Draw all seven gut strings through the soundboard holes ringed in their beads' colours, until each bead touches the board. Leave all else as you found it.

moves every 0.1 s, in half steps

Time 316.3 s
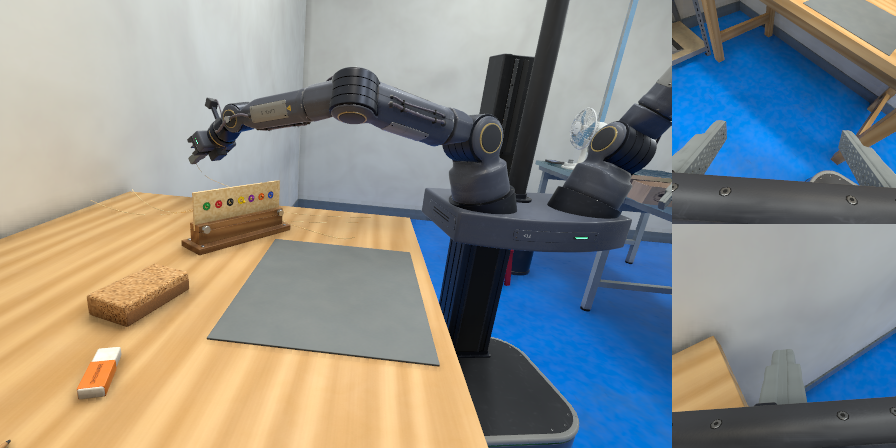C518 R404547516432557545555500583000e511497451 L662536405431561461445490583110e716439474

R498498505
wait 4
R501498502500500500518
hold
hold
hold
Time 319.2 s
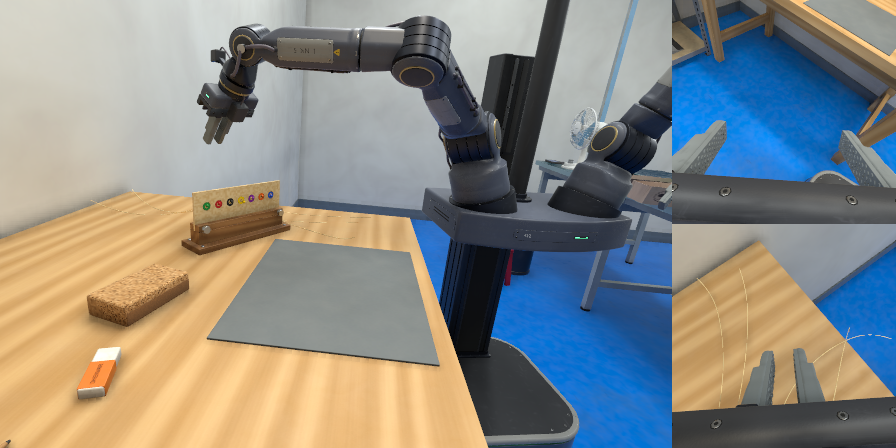C518 R436527463458585532561500579018e537477428 L662536404431561461445490583110e716439474

R557522408475504469500
R555526412477504469500
R553528417477502469500
R551534422476502471500
R543538435479502477500
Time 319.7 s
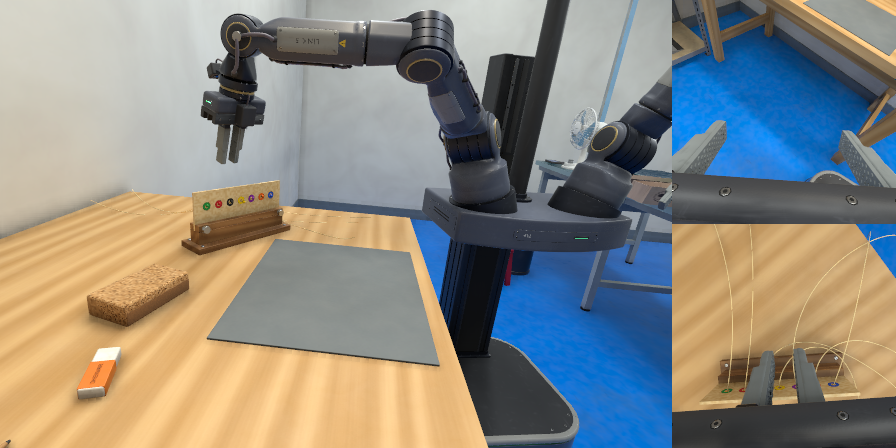C518 R450534440483598514564500577018e538476428 L662536404431561461445490583110e716439474

R530544456486502484500
R516546482
R510546493
R507540497
R504534500
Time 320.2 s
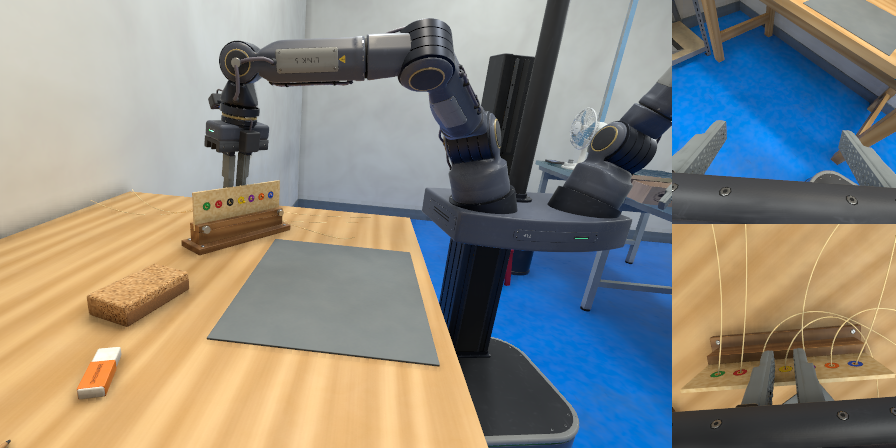C518 R454547433490599508565500576018e538480426 L662536404431561461445490583110e716439474

R503526501
R501514502
hold
hold
hold
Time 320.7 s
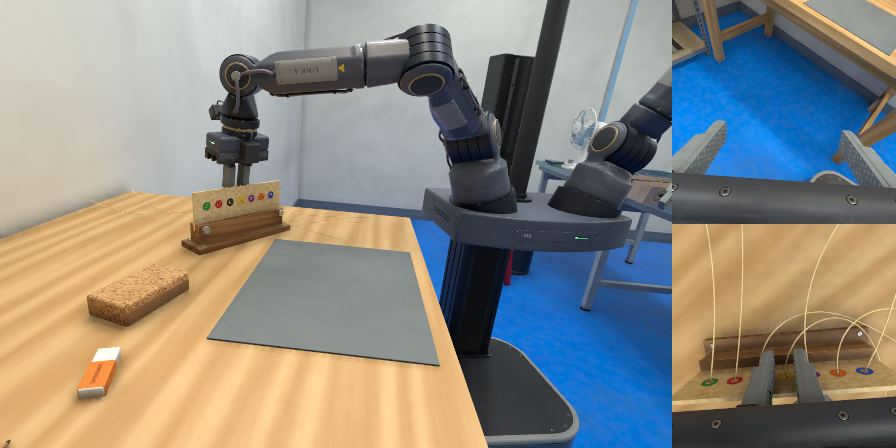C518 R454551433490599508565500576018e537481425 L662536405431561461445490583110e716439474

R502498504500500500482
hold
hold
R503496501
hold
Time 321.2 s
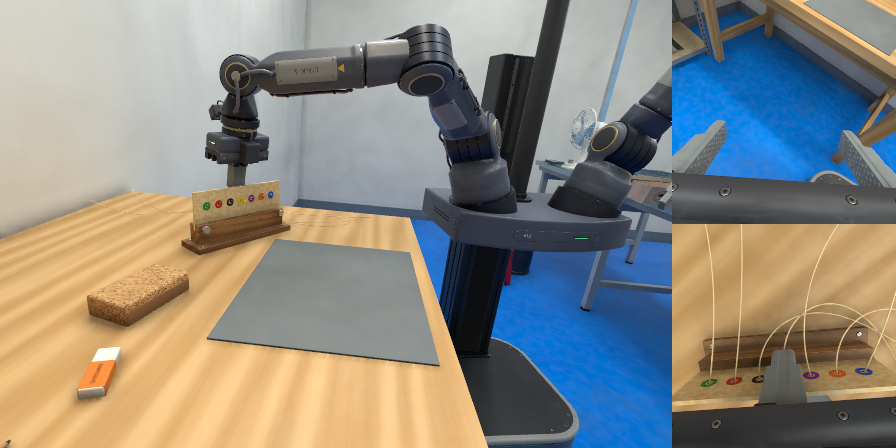C518 R454551433490599508565500576000e537481425 L662536404431561461445490583110e716439474

hold
R500498504
R496498506
R494498507
hold
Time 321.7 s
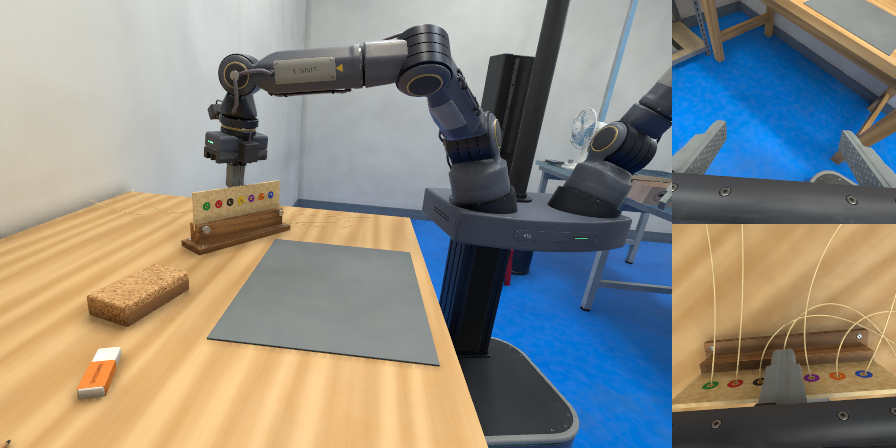C518 R454551434490599508565500576000e537481425 L662536404431561461445490583110e716439474

hold
hold
hold
hold
hold
R501498502
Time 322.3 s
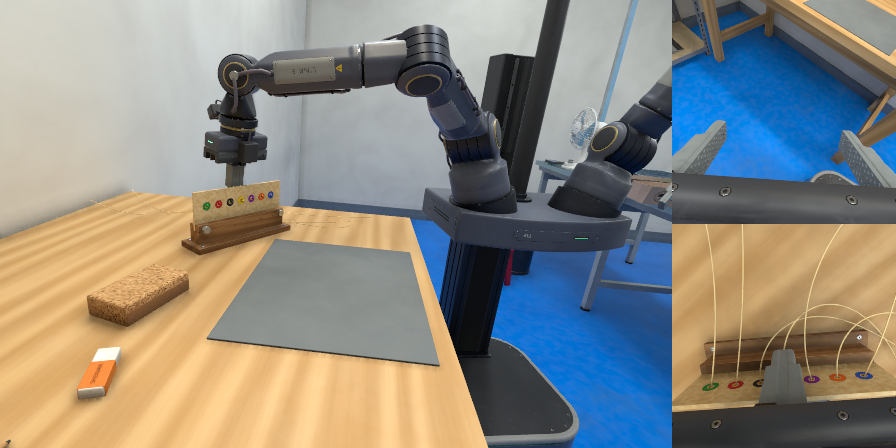C518 R453551434490599508565500576000e537481425 L662536404431561461445490583110e716439474

hold
hold
R502498504
R502498504500500500515
hold
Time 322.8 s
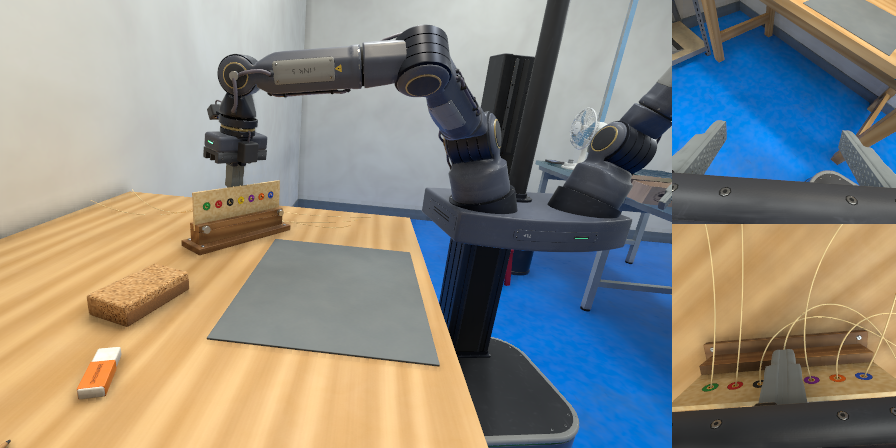C518 R453551434491599508565500576000e536482425 L662536404431561461445490583110e716439474

hold
hold
R501494502
R501478502
R505462506
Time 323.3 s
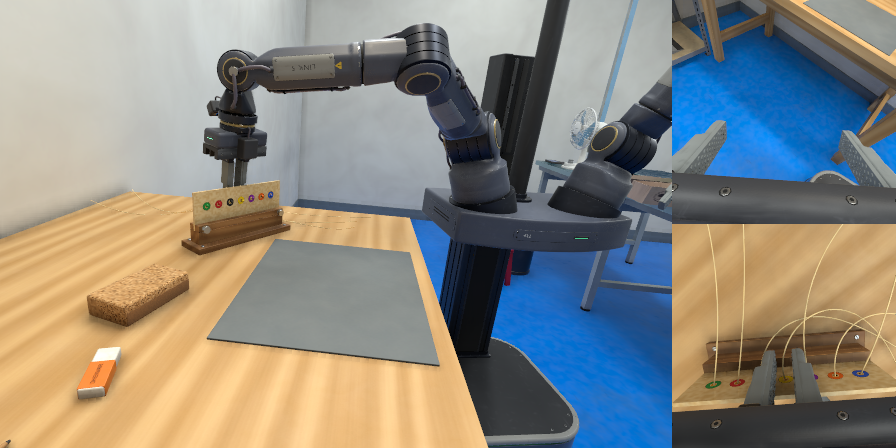C518 R453548434491599508565500576015e536481426 L662536404431561461445490583110e716439474

R521464523
R536476541
R546488554
R550498557
R540512541
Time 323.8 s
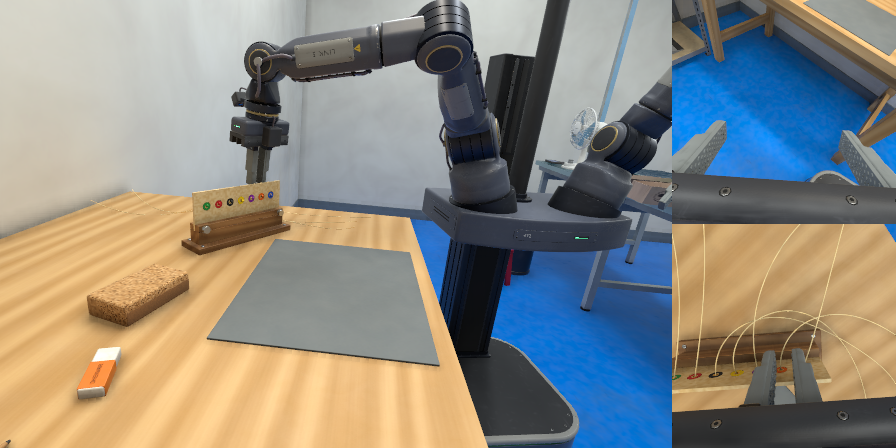C518 R464544445490599508564500576015e544471426 L662536405431560461445490583110e716439474

R526524523
R514528511
R508526503
R504514500
hold
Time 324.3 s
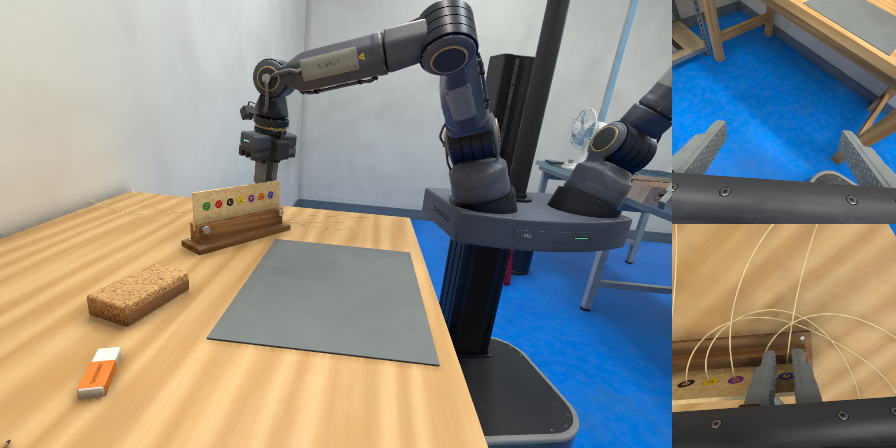C518 R466550447490599508565500576015e546472425 L662536404431561461445490583110e716439474

hold
hold
hold
hold
hold
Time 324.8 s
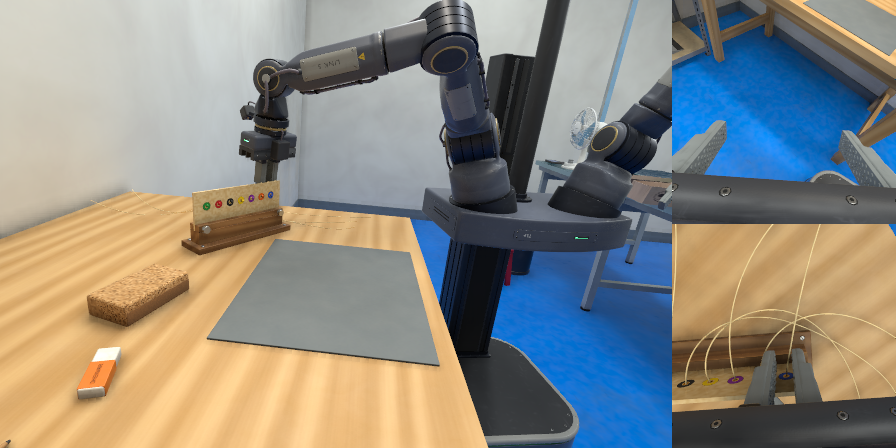C518 R466550447491599508565500576015e546472425 L662536404431561461445490583110e716439474

hold
hold
hold
hold
hold
R501498502500500500485
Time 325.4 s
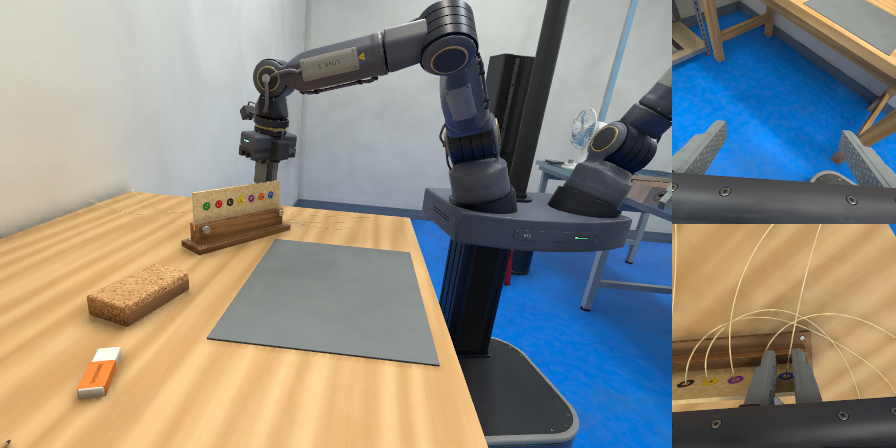C518 R466550447491599508565500576015e546472425 L662536404431561461445490583110e716439474

hold
hold
hold
hold
hold
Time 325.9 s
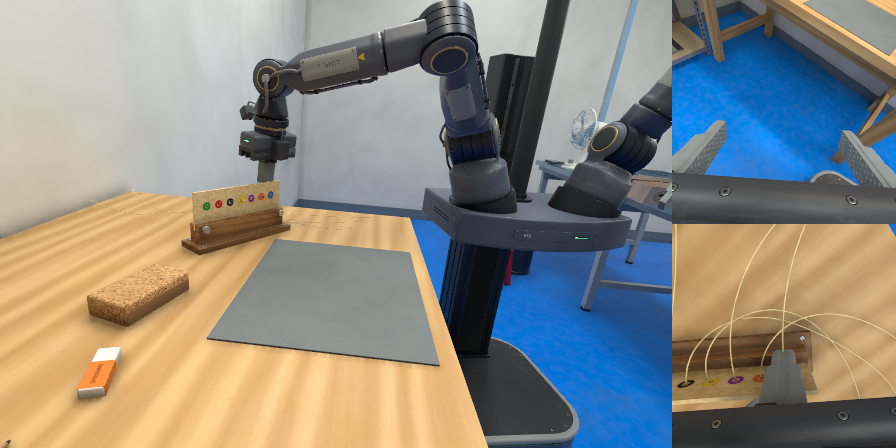C518 R466550447491599508565500576000e545472425 L662536404431561461445490583110e716439474

hold
R499498503
hold
hold
hold
R502498504498500501520
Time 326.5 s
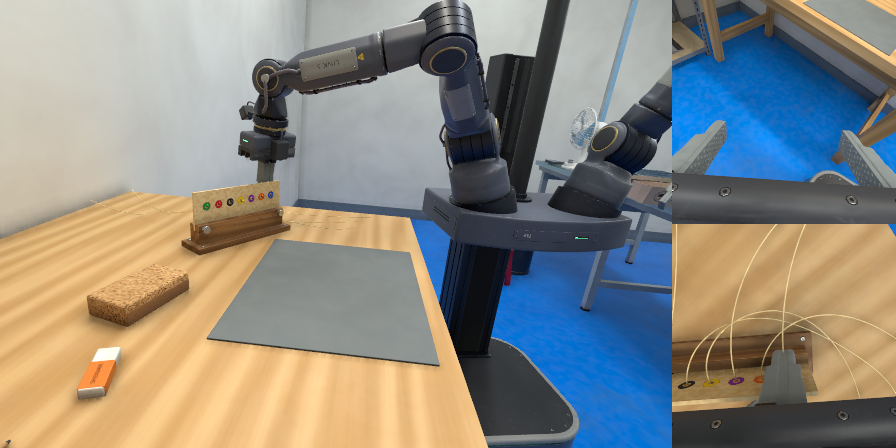C518 R466550447491599508565500576000e545472425 L662536404431561461445490583110e716439474

hold
R501498502
hold
hold
hold
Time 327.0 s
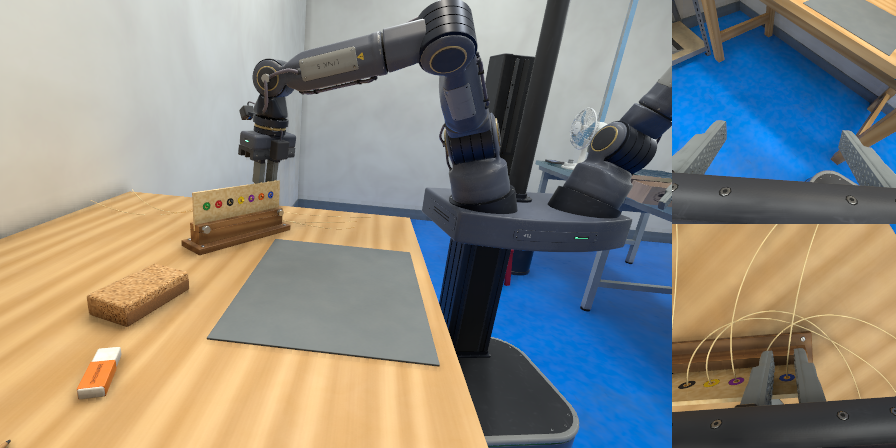C518 R466551447490599507565501576020e545472425 L662536404431561461445490583110e716439474

hold
hold
R500484504
R493460510
R490436518502496504500
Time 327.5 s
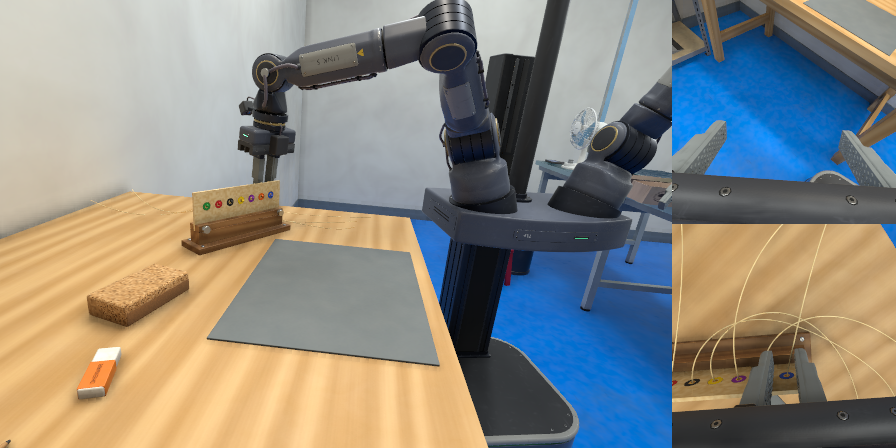C518 R465547448490599508564500576020e545470426 L662536404431561461445490583110e716439474

R494420525503488512500
R502420528505482520500
R507434530506480524500
R510446528507478525500
R512452527505478526500
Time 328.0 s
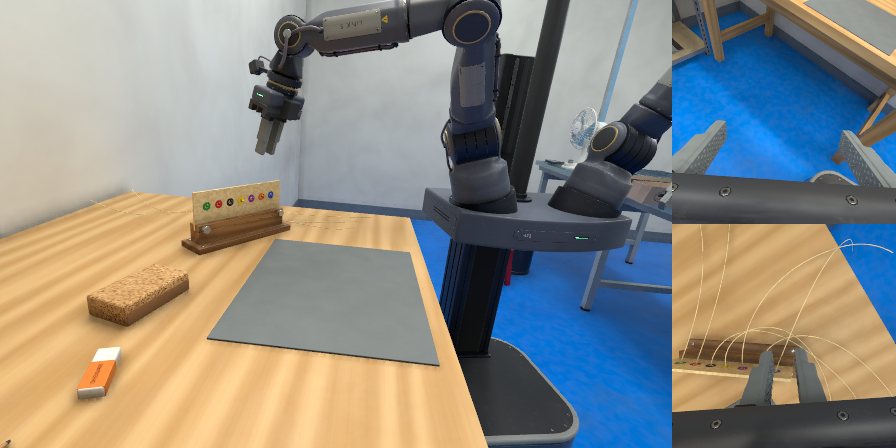C518 R465528455472595509551507586020e557458430 L662536404431561461445490583110e716439474

R512452527505478526500
R511452526507478525500
R510458522506480524500
R508468518504486518500e538474522
R506482513502492510500e522484514
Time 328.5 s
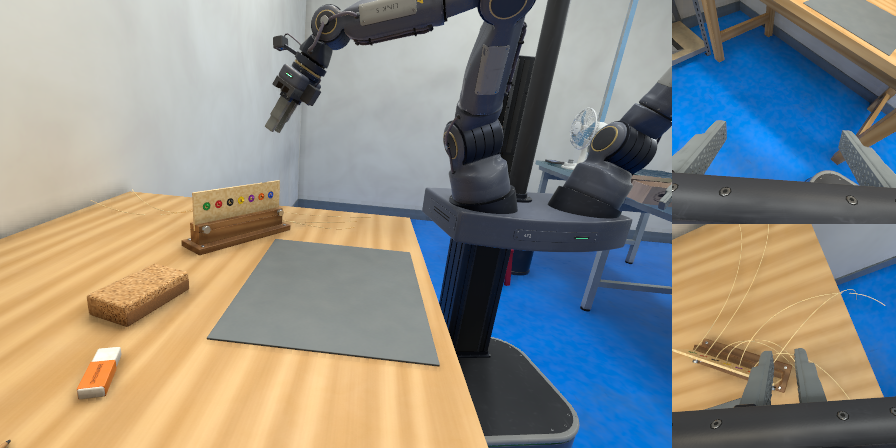C518 R468517461450586506531512594020e571448436 L662536405431561461445490583110e716439474

R503492507e509494505
Re502500499
hold
hold
hold
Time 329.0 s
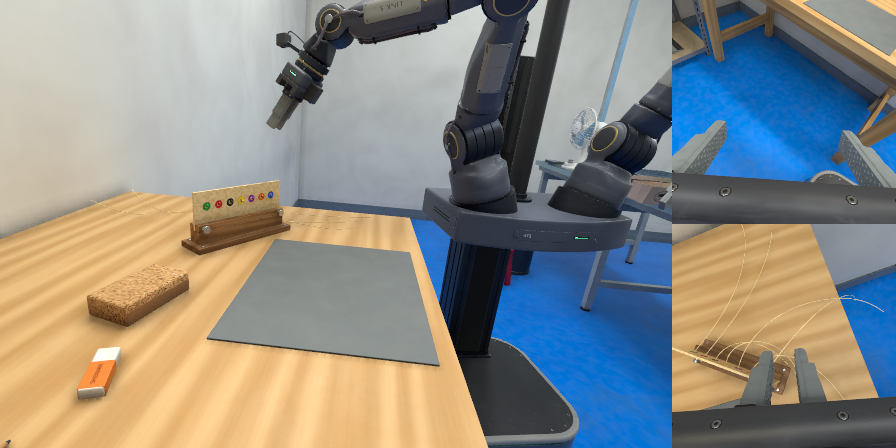C518 R469516461448585506530512595020e572447437 L662536404430560461445490583110e716439474

hold
hold
hold
hold
hold
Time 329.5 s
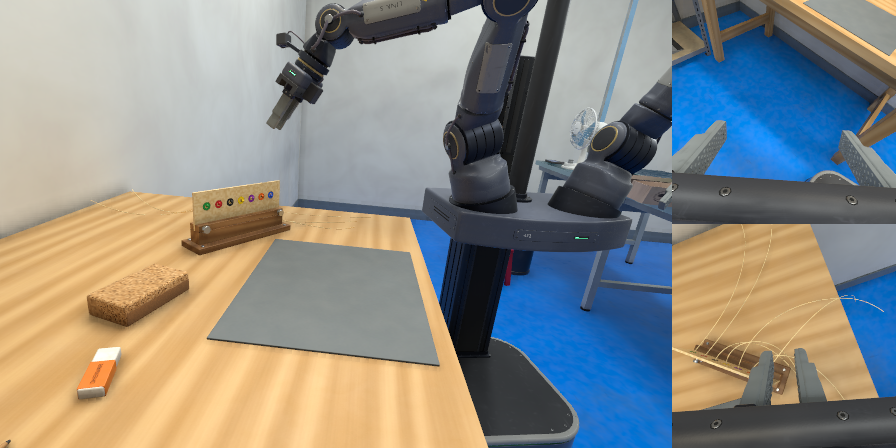C518 R469516461448585506530512595020e572447437 L662536405430560461445490583110e716439474

done
